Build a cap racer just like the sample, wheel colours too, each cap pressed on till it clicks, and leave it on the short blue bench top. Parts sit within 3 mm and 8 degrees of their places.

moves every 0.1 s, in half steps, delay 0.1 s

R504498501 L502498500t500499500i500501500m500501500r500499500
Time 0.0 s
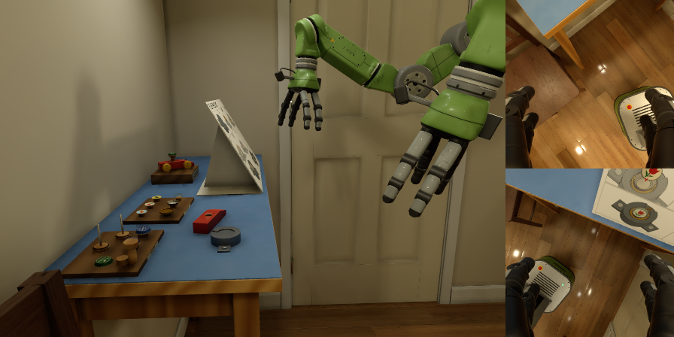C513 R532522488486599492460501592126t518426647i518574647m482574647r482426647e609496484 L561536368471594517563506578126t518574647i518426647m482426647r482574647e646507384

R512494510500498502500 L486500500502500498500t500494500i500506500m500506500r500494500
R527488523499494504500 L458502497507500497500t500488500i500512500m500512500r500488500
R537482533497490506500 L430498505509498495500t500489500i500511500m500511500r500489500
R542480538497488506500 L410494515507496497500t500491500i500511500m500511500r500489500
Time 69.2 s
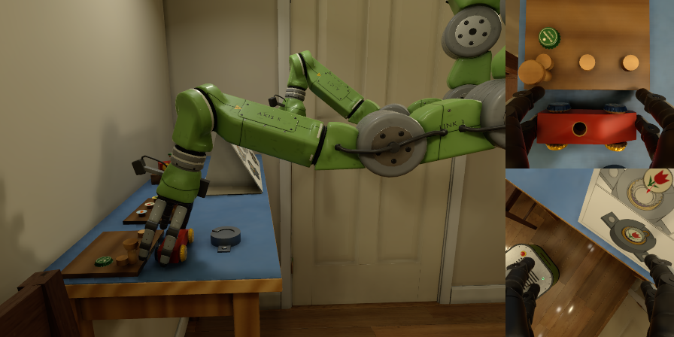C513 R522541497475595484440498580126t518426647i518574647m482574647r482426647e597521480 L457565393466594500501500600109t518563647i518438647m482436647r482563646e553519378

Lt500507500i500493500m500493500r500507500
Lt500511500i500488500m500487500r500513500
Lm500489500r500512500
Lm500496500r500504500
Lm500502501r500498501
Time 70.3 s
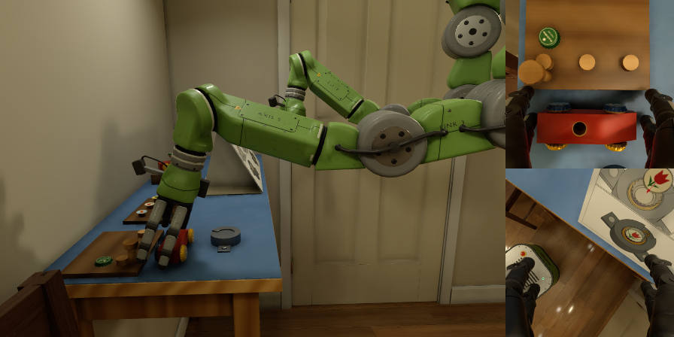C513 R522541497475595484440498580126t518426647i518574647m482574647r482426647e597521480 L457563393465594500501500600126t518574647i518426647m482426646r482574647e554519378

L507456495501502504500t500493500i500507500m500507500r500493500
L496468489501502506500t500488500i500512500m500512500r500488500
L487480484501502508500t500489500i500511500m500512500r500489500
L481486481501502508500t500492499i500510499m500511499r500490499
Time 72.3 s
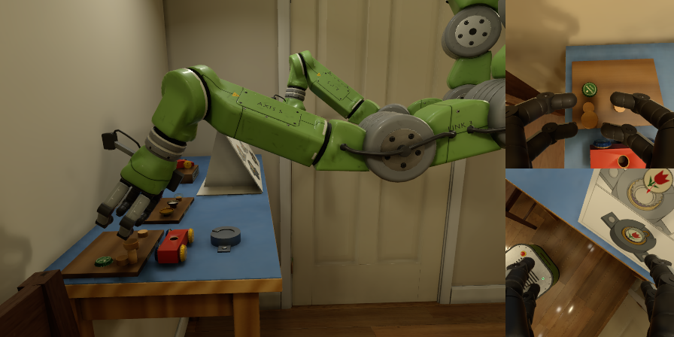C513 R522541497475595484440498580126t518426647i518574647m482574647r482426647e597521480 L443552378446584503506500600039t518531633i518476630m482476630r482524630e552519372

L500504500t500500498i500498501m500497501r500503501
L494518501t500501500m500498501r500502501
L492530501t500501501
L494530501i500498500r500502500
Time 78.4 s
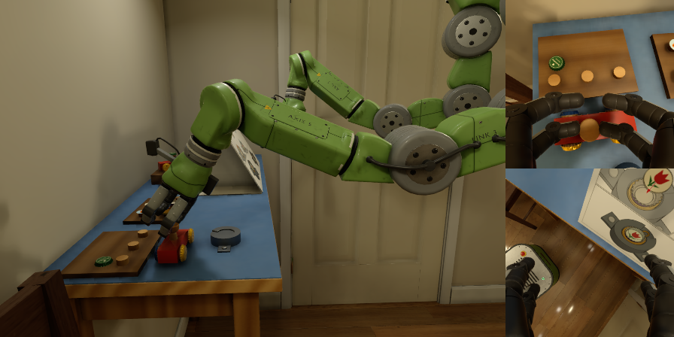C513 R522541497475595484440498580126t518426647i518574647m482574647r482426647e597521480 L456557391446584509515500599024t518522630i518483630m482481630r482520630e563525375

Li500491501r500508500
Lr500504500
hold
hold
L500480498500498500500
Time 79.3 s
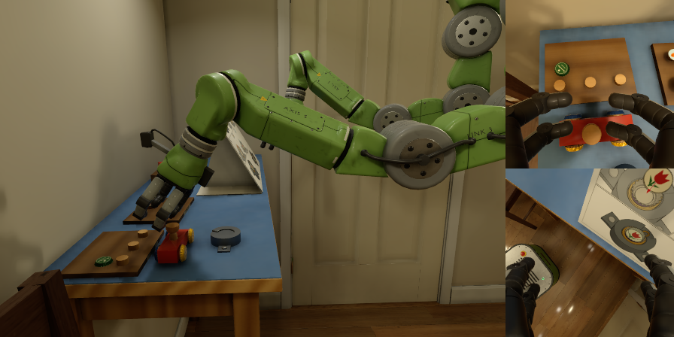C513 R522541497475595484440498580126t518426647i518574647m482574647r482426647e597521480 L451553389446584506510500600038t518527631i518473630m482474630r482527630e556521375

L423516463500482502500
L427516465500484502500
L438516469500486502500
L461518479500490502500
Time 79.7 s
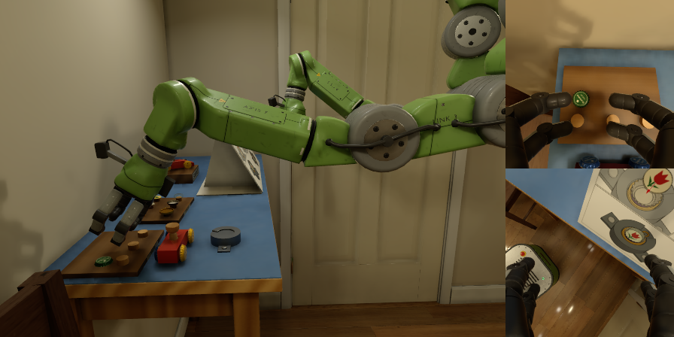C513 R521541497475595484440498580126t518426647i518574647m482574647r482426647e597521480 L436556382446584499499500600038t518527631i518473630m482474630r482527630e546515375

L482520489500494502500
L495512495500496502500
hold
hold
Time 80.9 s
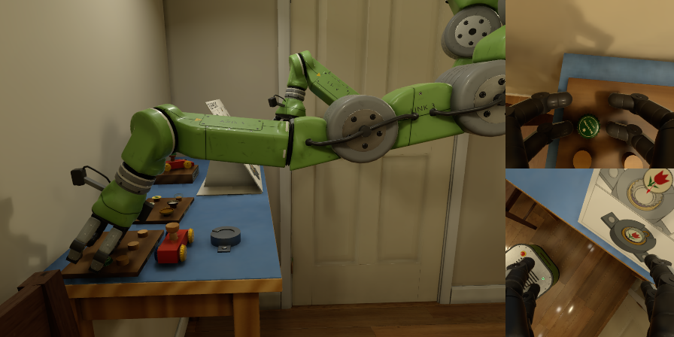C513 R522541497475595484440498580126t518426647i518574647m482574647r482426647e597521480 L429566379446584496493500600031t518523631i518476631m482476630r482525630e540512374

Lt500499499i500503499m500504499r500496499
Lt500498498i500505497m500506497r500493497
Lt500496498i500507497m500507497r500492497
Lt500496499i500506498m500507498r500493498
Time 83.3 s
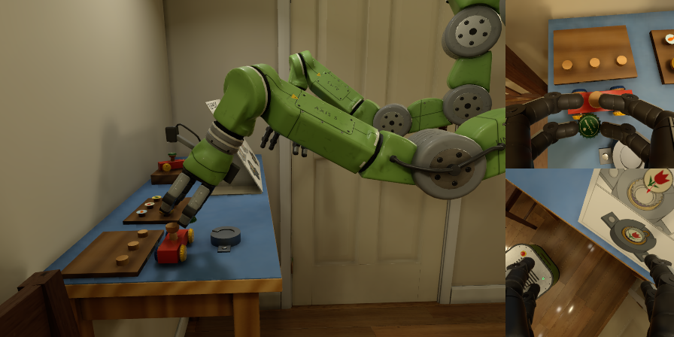C513 R522541497475595483440498580126t518426647i518574647m482574647r482426647e597521480 L469551388445583507514500599015t518516628i518486627m482480630r482520630e574528373

L528500505500504498500
hold
hold
hold
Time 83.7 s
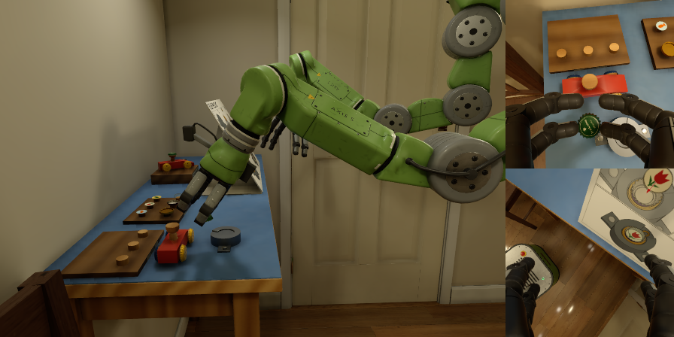C513 R522541497475595484440498580126t518426647i518574647m482574647r482426647e597521480 L472551389446583508515500599015t518516628i518486627m482480630r482520630e577528373

hold
hold
hold
hold
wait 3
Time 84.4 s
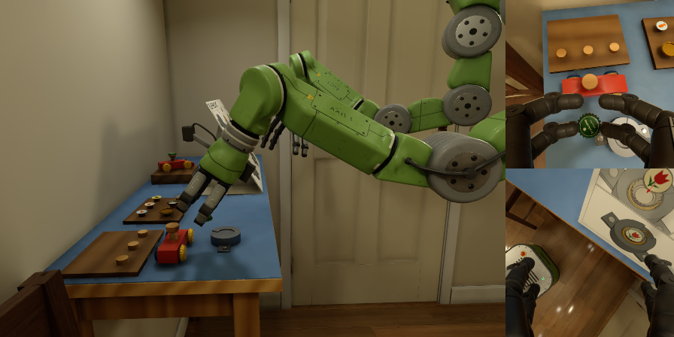C513 R522541497475595484440498580126t518426647i518574647m482574647r482426647e597521480 L472551388446584508515500599015t518516628i518486627m482480630r482520630e577528373

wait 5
L475502504
L450502508
L436502510500500498500
L438504510
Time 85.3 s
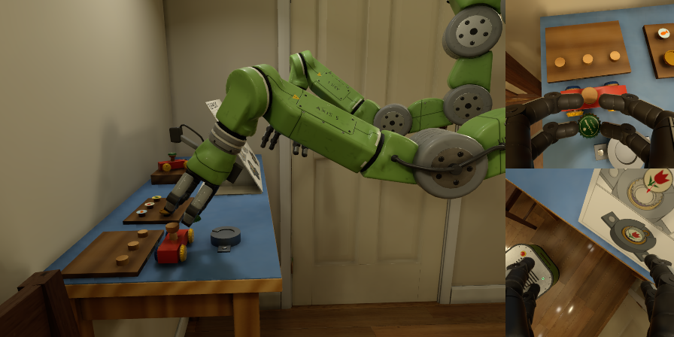C513 R522541497475595484440498580126t518426647i518574647m482574647r482426647e597521480 L463552390447584508515500599015t518516628i518486627m482480630r482520630e568525374

L459508505
L484510501
L498510500
L502508500
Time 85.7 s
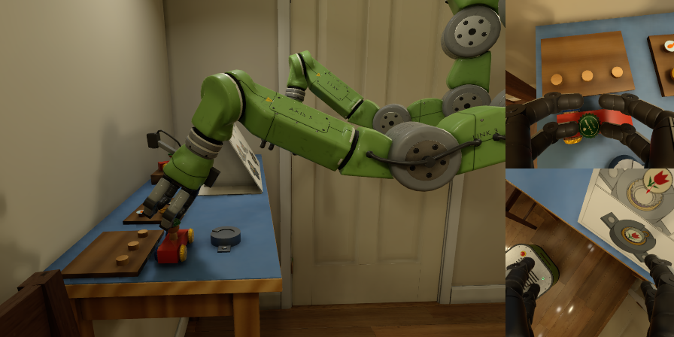C513 R522541497475595484440498580126t518426647i518574647m482574647r482426647e597521480 L457554391447584508515500599015t518516628i518486627m482480630r482520630e564524375

L502506500
hold
hold
hold
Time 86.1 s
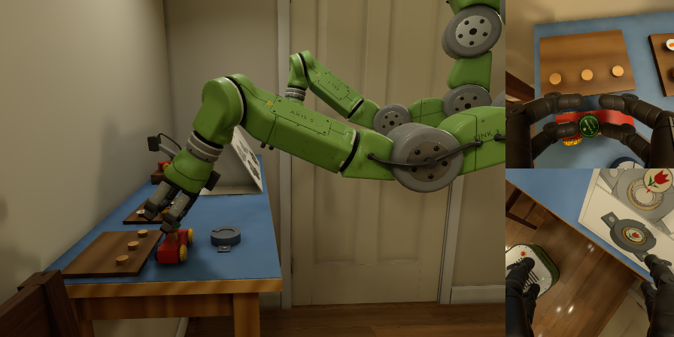C513 R522541497475595484440498580126t518426647i518574647m482574647r482426647e597521480 L457555391447584508515500599015t518516628i518486627m482480630r482520630e564524375

hold
hold
L502498498
hold
L502498498
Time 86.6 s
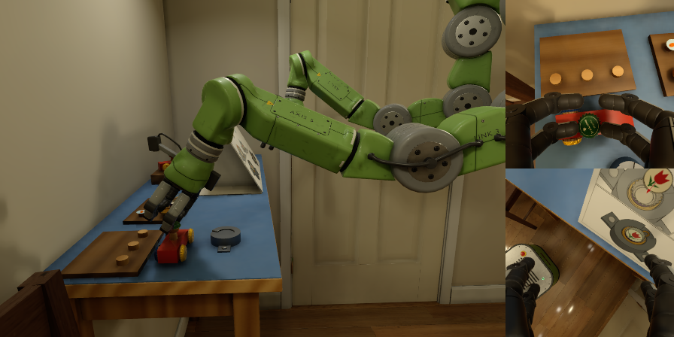C513 R522541497475595484440498580126t518426647i518574647m482574647r482426647e597521480 L457555391446584508515500599015t518516628i518486627m482480630r482520630e564524375

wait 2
L502502500t500501501i500499501m500505498r500495498
L500504500t500505502i500494502m500500499r500500499
Lt500510503i500488503m500494501r500506501
Lt500511501i500487502m500491501r500509501
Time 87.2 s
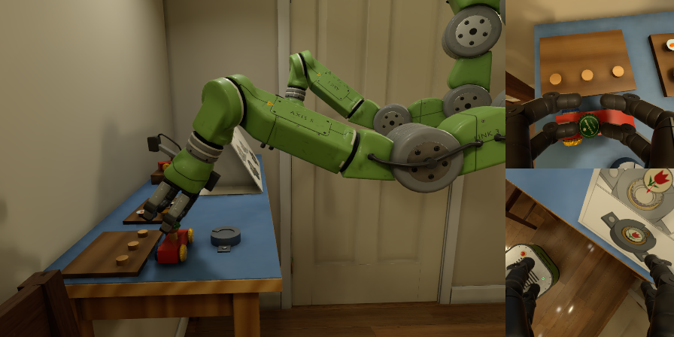C513 R522541497475595484440498580126t518426647i518574647m482574647r482426647e597521480 L457555391447584508515500599025t518521630i518480629m482479629r482521629e564525375

hold
Lt500504501
L502494498t500501500
L502480498
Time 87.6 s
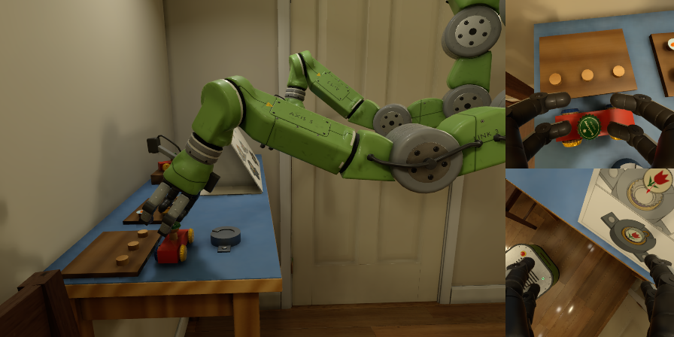C513 R522541497475595484440498580126t518426647i518574647m482574647r482426647e597521480 L457555391447584508515500599042t518529631i518472630m482471630r482529630e564525375

L504466499498498498500t500501499i500502500m500503500r500497500
L510474500499498494500t500496500i500508500m500508500r500492500
L516490499499500492500t500490500i500512500m500512500r500488500
L514498498t500488500i500512500m500511500r500489500
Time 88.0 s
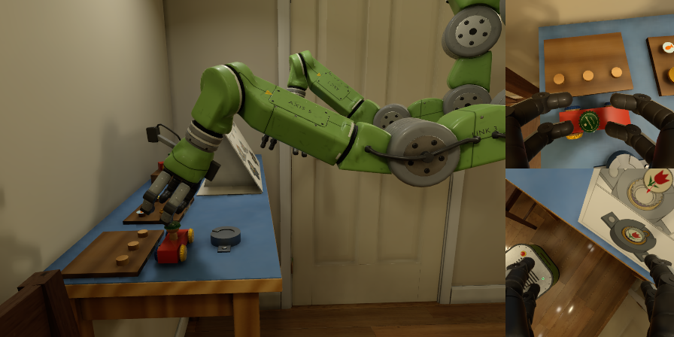C513 R522541497475595484440498580126t518426647i518574647m482574647r482426647e597521480 L458551391449586508515500599035t518527630i518476630m482476630r482524630e563522375

Lt500491500i500505500m500505500r500495500
Lt500499500i500501500m500501500r500499500
Lt500501499i500507497m500508497r500492497
Lt500502500i500502500m500502500r500498500
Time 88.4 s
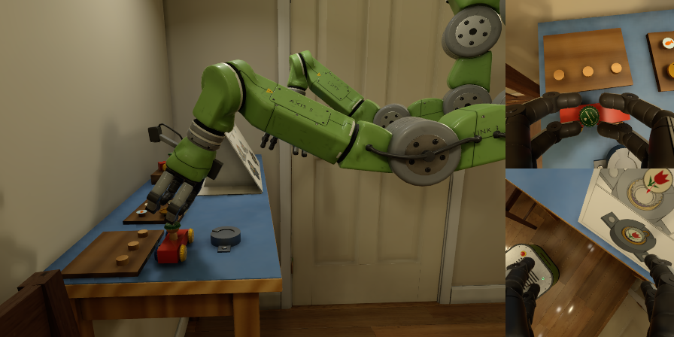C513 R522541497475595484440498580126t518426647i518574647m482574647r482426647e597521480 L459551390450586507515500599018t518518630i518484630m482483630r482517630e563522375

Lt500496501i500504501m500504501r500496501
Lt500495501i500503502m500503502r500497502
Lt500495500
Lt500495500m500502500
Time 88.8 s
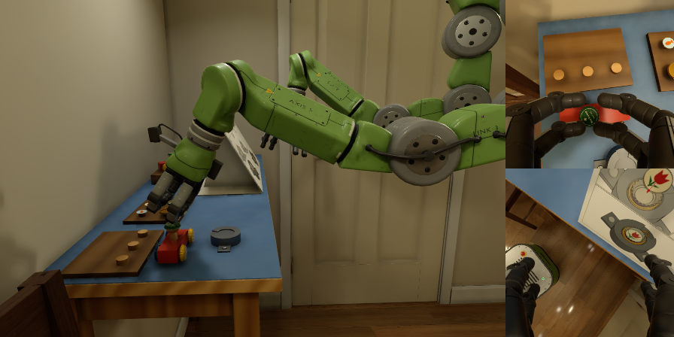C513 R522541497475595484440498580126t518426647i518574647m482574647r482426647e597521480 L459551390450586507515500599010t518514631i518489631m482489631r482511631e563522375

Lt500497498i500505497m500505497r500495497
Lt500491494i500515490m500515490r500485490
Lt500499500i500502499m500502499r500499499
Lt500500502i500495503m500497502r500504502
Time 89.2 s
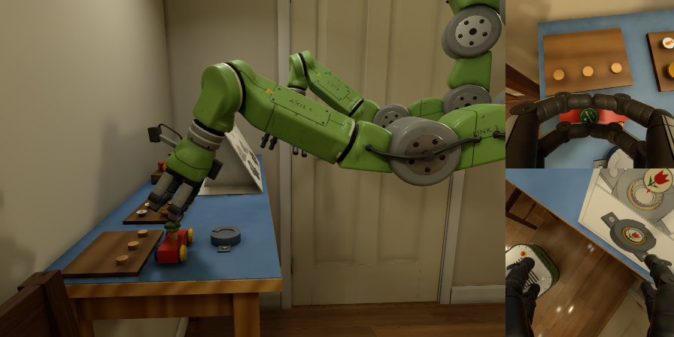C513 R522541497475595484440498580126t518426647i518574647m482574647r482426647e597521480 L459551390450586507515500599000t518508628i518496627m482494628r482506628e563522375

hold
Lt500500501r500502501
hold
L500500500
L492508501
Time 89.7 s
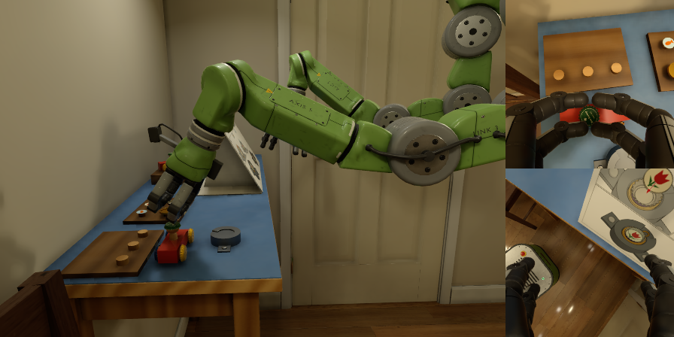C513 R522541497475595484440498580126t518426647i518574647m482574647r482426647e597521480 L459551390450586507515500599003t518509630i518491630m482491630r482509630e563522375

L484514501
L488516502
L496516499
L502516500500500500500
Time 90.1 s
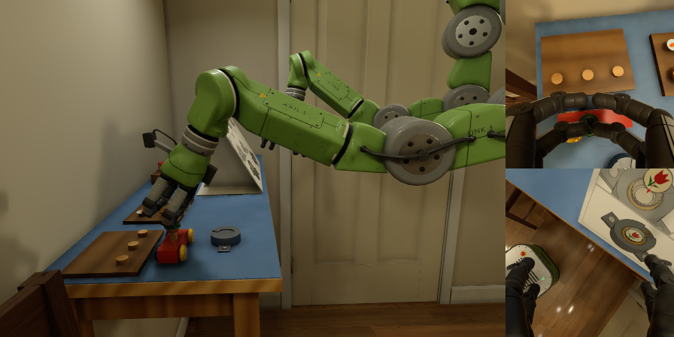C513 R522541497475595484440498580126t518426647i518574647m482574647r482426647e597521480 L457554391450586507515500599003t518509631i518490630m482491630r482509630e561522375

L504522499m500499501r500500501
L502522498
L502520498m500499502r500500502
hold
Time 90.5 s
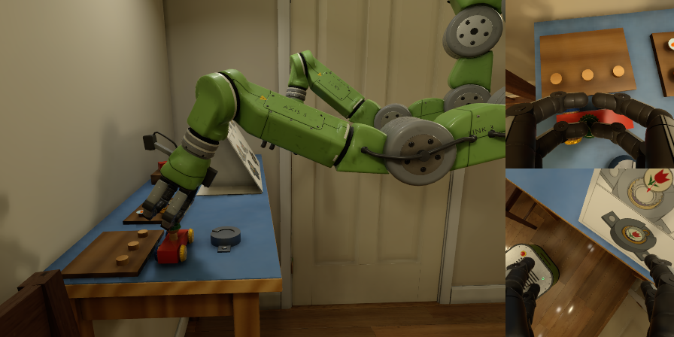C513 R522541497475595484440498580126t518426647i518574647m482574647r482426647e597521480 L457554391450586507515500599003t518509631i518490630m482491629r482509629e561522375

L502520498m500499503
L502516498r500501503
L502500498
L504480499t500503500i500497500m500495503r500504503
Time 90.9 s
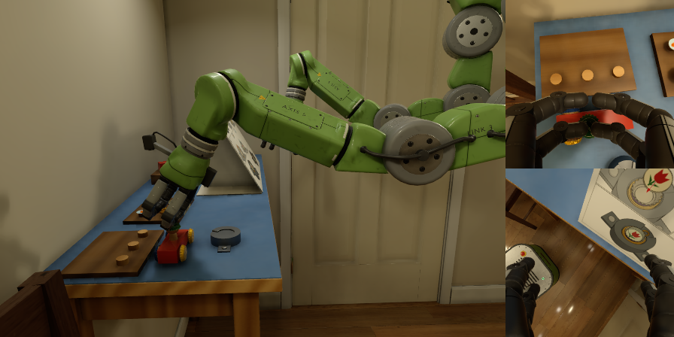C513 R522541498475595484440498580126t518426647i518574647m482574647r482426647e597521480 L456554391450587507515500599003t518509631i518490630m482491630r482509630e560522375

L512468498502500502500t500509500i500491500m500488502r500512502
L525464496501500504500t500514500i500486500m500485500r500515500
L533468495t500516501i500483500m500484498r500516498
L535472496499500504500t500516504i500482505m500484503r500517503
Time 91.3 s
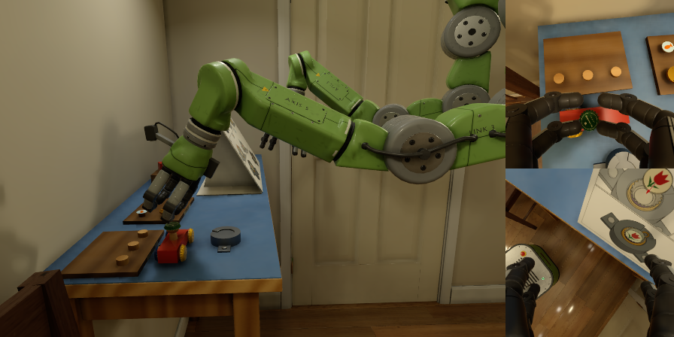C513 R521541497475595484440498580126t518426647i518574647m482574647r482426647e597521480 L459549390449586508515500599025t518521631i518480630m482479632r482521632e564521375

L533476495499500504500t500514509i500482512m500483511r500517511e525510498
L534478493t500518515i500482515m500483515r500517515e523510498
L534478493502500502500t500517511i500483510m500483510r500517510e523506498
L533476495t500517505i500483504m500483504r500517504e523504496
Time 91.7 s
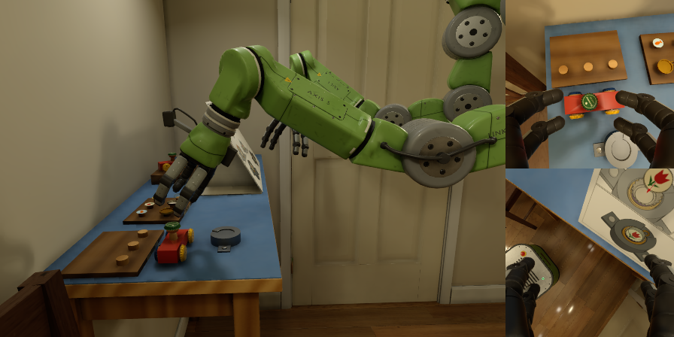C513 R522541497475595484440498580126t518426647i518574647m482574647r482426647e597521480 L467543389447584508515500599071t518543644i518456644m482456644r482544644e570523374

L533476495500500502500t500516501i500483501m500483501r500517501
L533476495499500504500t500518499i500483500m500482500r500518500
L533476495t500518499i500483500m500483500r500517500
L534478493502500502500
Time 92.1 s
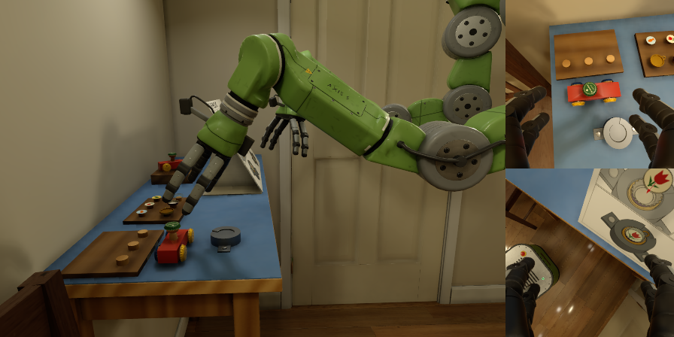C513 R522541497475595484440498580126t518426647i518574647m482574647r482426647e597521480 L474538388445583508515500599115t518565647i518434647m482434647r482566647e576524373

L531480495t500506500
L527482494500500502500t500501500
L517488497
hold
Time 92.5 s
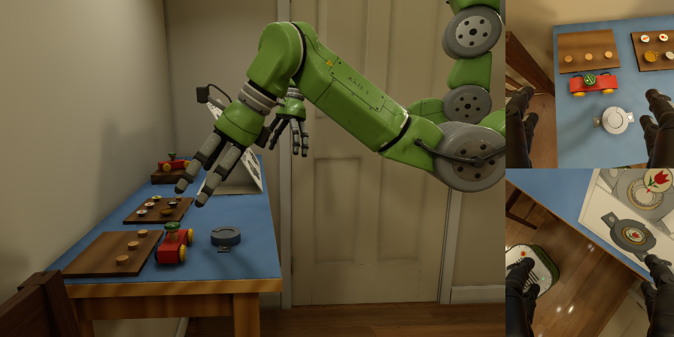C513 R522541497475595484440498580126t518426647i518574647m482574647r482426647e597521480 L479534387443582508515500599126t518574646i518426646m482426646r482574646e580524372

L502500500
L502500500
hold
hold
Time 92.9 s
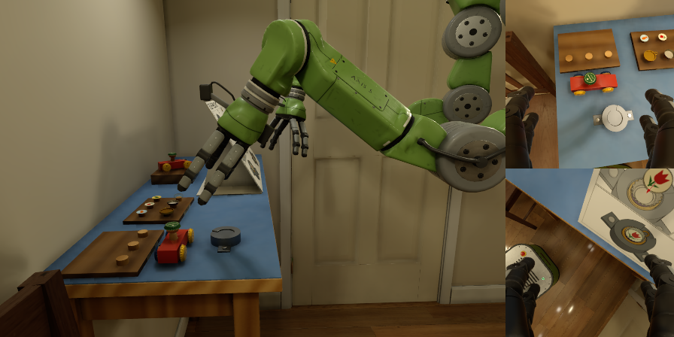C513 R522541497475595484440498580126t518426647i518574647m482574647r482426647e597521480 L480534387443582508515500599126t518574646i518426647m482426647r482574647e580524372

hold
hold
hold
hold
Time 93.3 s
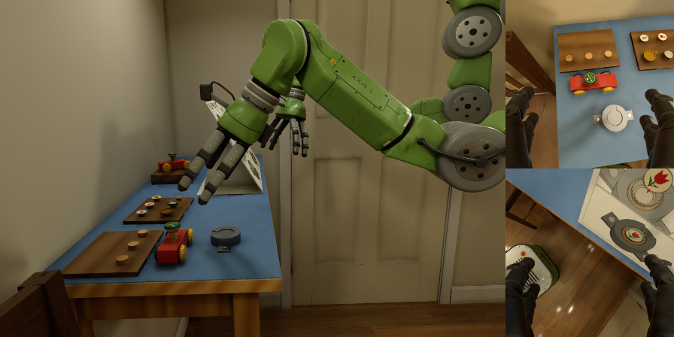C513 R522541497475595484440498580126t518426647i518574647m482574647r482426647e597521480 L480534387443582508515500599126t518574646i518426647m482426647r482574647e580524372

hold
hold
hold
hold
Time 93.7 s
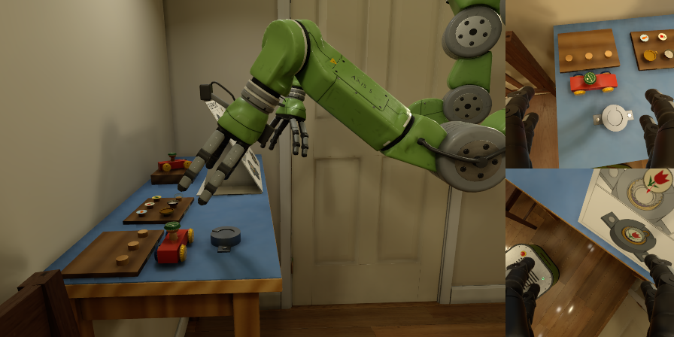C513 R522541497475595484440498580126t518426647i518574647m482574647r482426647e597521480 L480534387443582508515500599126t518574646i518426647m482426647r482574647e580524372

done
